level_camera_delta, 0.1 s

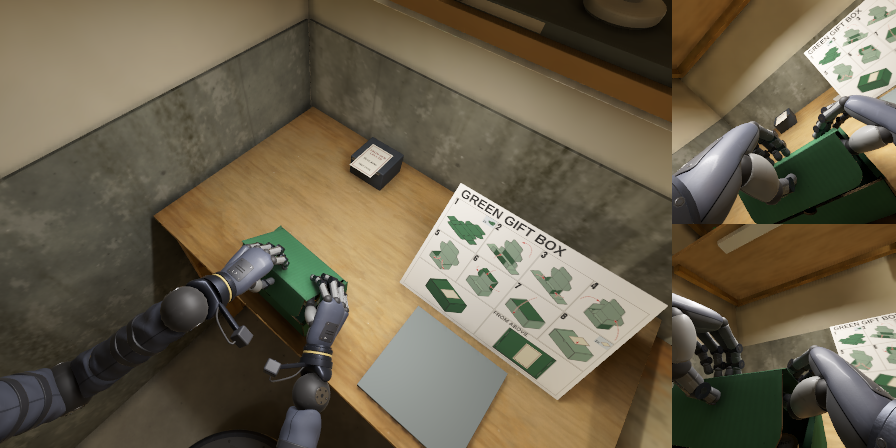R -24 743 346, -29 30 91, 61 -67 41, 3, tips 12 40 123, 21 55 124, 5 60 122, -12 65 121, -27 65 109. L -105 714 354, 27 90 34, -56 44 -70, 27, tips 15 -28 123, 21 -69 125, 4 -71 125, -13 -67 122, -27 -69 109. Base. Camera 1714, 3 83 56, 100 -3 0

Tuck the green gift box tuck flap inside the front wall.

R500499501500500501497t503521492i499493497m500491495r501494498l501499500 L501502501500500500503t500502501i500499500m500500500r500500500l500500500 B500500500
